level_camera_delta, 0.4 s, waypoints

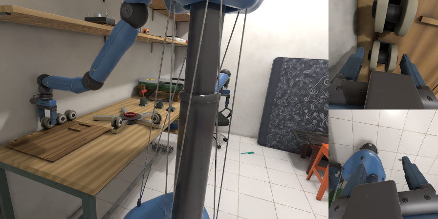R 428 355 1364, 0 100 0, 100 0 -3, 76. L -638 407 1035, -2 100 -5, 93 0 -36, 76. Base. Camera 483, 1 29 96, 100 -5 0

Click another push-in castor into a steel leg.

R500500500 L500514500500500500500 B500500500
